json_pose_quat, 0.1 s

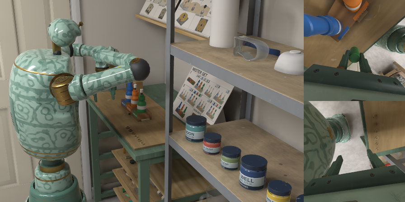R 267 -70 234, 1 -2 -100, 100 2 1, 74. L 411 327 139, 0 0 -100, -84 -54 0, 29. Base. Camera -136 -1805 873, 33 88 -35, 94 -35 0
{"right": {"position": [0.267, -0.070, 0.234], "rotation": [0.012, 0.698, 0.716, -0.005], "gripper": 0.074}, "left": {"position": [0.411, 0.327, 0.139], "rotation": [0.001, 0.878, -0.478, 0.003], "gripper": 0.029}, "base": [0.000, 0.000, 0.000]}

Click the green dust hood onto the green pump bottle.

{"left": {"position": [0.421, 0.281, 0.162], "rotation": [0.003, 0.878, -0.478, 0.000], "gripper": 0.021}}
